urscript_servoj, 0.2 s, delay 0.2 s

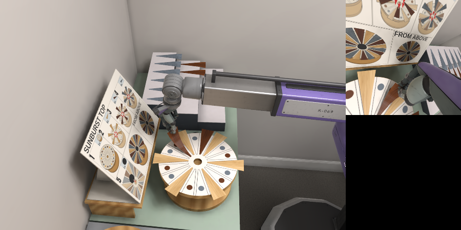R joints 1 93 206 -10 -87 44, 750 -19 199, -33 27 -90, 62 -66 -42, 0, tips 14 42 121, 23 52 120, 6 54 122, -8 29 64, -17 31 56. Torso joints 691. Base. Camera 602 826 1109, 12 -71 -69, -99 -13 -4
servoj([0.0156, 1.6255, 0.206, -0.1825, -1.5107, 0.7673])
rq_move(255)
set_thumb([0.014, 0.042, 0.121])
set_index([0.023, 0.052, 0.120])
set_middle([0.006, 0.054, 0.122])
set_ring([-0.008, 0.029, 0.064])
set_little([-0.017, 0.031, 0.056])
set_torso([0.691])
set_base([0.000, 0.000, 0.0000])

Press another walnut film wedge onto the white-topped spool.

servoj([0.0253, 1.5793, 0.214, -0.1827, -1.4646, 0.7741])
rq_move(253)
set_thumb([0.014, 0.052, 0.117])
set_index([0.022, 0.046, 0.119])
set_middle([0.006, 0.048, 0.119])
set_ring([-0.008, 0.029, 0.063])
set_little([-0.016, 0.031, 0.057])
